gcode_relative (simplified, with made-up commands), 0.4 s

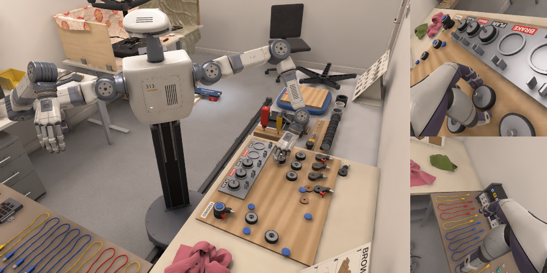R 380 -364 416, 0 0 -100, 100 0 0, 96, tips 15 -12 123, 21 106 124, 4 106 125, -13 107 122, -28 104 102. L 279 514 32, 0 1 -100, -45 89 1, 54, tips 15 -12 124, 24 -81 126, 7 -81 125, -10 -40 66, -22 -39 59. Base. Camera 1268 -71 959, -80 17 -58, 25 97 -5

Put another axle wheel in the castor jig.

T2 G91 G1 X0.3 Y-0.3 Z-1.0 A0.0 B0.0 C0.0 S31.0
T2 M100 (thumb) 0.4 -7.6 -0.6
T2 M100 (index) 0.0 4.3 0.0
T2 M100 (middle) 0.0 4.3 -0.4
T2 M100 (ring) 0.0 -0.6 0.5
